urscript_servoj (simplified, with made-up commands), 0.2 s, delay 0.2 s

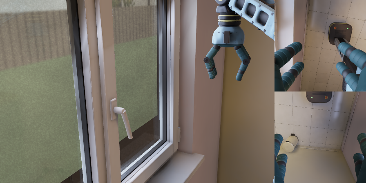R joints 153 5 -92 65 150 -115 -16, 285 19 1595, 0 0 -100, 0 100 0, 112, tips 19 -66 131, 19 66 131, -19 66 131, -19 -66 131. L joints 162 -8 121 62 21 114 -137, 353 418 1602, 0 0 -100, 3 -100 0, 55, tips 19 36 131, 19 -36 131, -19 -36 131, -19 36 131. Torso joints 931. Camera -479 309 1804, 86 41 -30, 42 -91 -3
right: servoj([2.6736, 0.0890, -1.6059, 1.1413, 2.6154, -2.0125, -0.2823])
right: rq_move(0)
right: set_thumb([0.019, -0.066, 0.131])
right: set_index([0.019, 0.066, 0.131])
right: set_middle([-0.019, 0.066, 0.131])
right: set_ring([-0.019, -0.066, 0.131])
left: servoj([2.8351, -0.1341, 2.1090, 1.0790, 0.3645, 1.9924, -2.3897])
left: rq_move(129)
left: set_thumb([0.019, 0.036, 0.131])
left: set_index([0.019, -0.036, 0.131])
left: set_middle([-0.019, -0.036, 0.131])
left: set_ring([-0.019, 0.036, 0.131])
set_torso([0.931])

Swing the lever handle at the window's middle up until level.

left: servoj([2.8138, -0.1237, 2.1264, 1.2515, 0.5892, 1.6810, -2.4147])
left: rq_move(128)
left: set_thumb([0.019, 0.035, 0.131])
